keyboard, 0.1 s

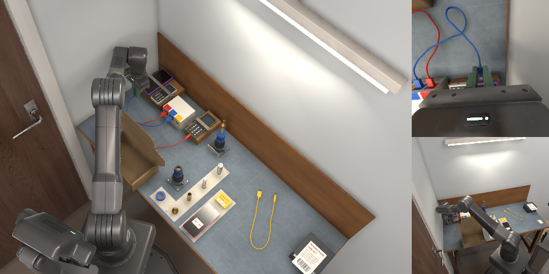R -195 1567 1114, -9 99 -9, -69 0 73, 12. Base. Camera 1644, 6 86 50, 100 -7 0

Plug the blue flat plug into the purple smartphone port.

> f6 w1 x12
